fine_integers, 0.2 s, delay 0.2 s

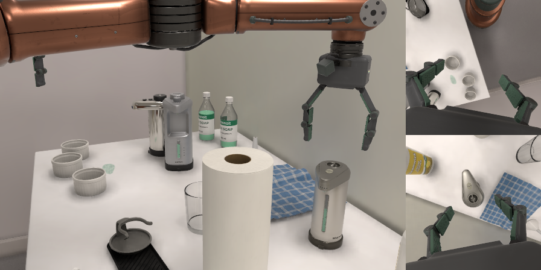R 491 -814 259, 0 0 -100, 30 95 0, 110. L 511 -11 347, 0 0 -100, 0 100 0, 138. Camera -337 -697 531, 93 20 -32, 21 -98 -1
49116,-81422,25858,-4830,-31017,-71,10996,51074,-1129,34730,12,-31409,-2,13800

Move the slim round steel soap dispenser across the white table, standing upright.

49047,-81531,19012,-4840,-31022,45,6998,51086,-1144,34720,14,-31410,1,13800
